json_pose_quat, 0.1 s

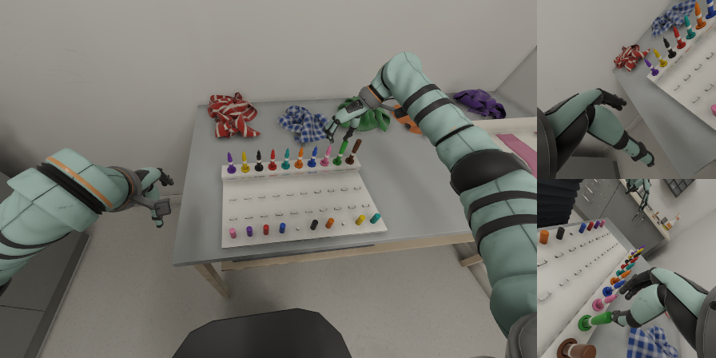R 589 -284 145, 0 -1 -100, 4 100 -1, 29, tips 12 18 104, 20 60 105, 5 60 105. L 399 171 177, 0 0 -100, -100 0 0, 81, tips 13 10 103, 18 -89 104, 3 -90 105. Base. Camera 149 -9 540, 61 -9 -79, -13 -99 2
{"right": {"position": [0.589, -0.284, 0.145], "rotation": [0.000, 0.019, 1.000, -0.007], "gripper": 0.029, "thumb": [0.012, 0.018, 0.104], "index": [0.020, 0.060, 0.105], "middle": [0.005, 0.060, 0.105]}, "left": {"position": [0.399, 0.171, 0.177], "rotation": [0.002, 0.708, -0.706, -0.001], "gripper": 0.081, "thumb": [0.013, 0.010, 0.103], "index": [0.018, -0.089, 0.104], "middle": [0.003, -0.090, 0.105]}, "base": [0.000, 0.000, 0.000]}

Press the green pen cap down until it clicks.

{"right": {"position": [0.587, -0.285, 0.155], "rotation": [0.000, 0.019, 1.000, -0.001], "gripper": 0.035, "thumb": [0.013, 0.014, 0.105], "index": [0.020, 0.061, 0.105], "middle": [0.005, 0.061, 0.105]}, "left": {"position": [0.401, 0.169, 0.177], "rotation": [0.001, 0.708, -0.706, -0.002]}}
